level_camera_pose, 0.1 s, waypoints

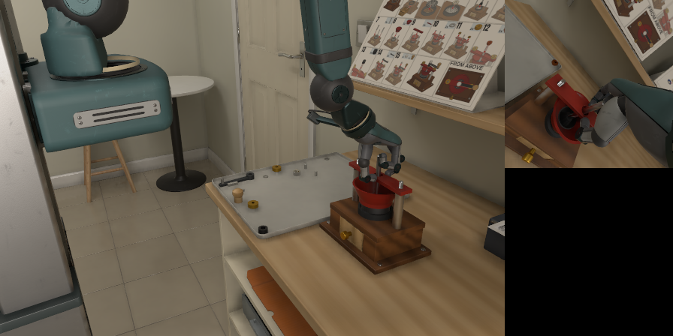R 249 376 767, 9 99 -10, 92 -5 40, 13, tips 18 27 107, 18 65 108, 6 45 63. Base. Camera 525, -2 40 92, 100 4 0
R562594442509599490592495540013t500500500i500500500m500500500 B500500500

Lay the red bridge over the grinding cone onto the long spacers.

R562595442509599491592495539000t500508496i501491496
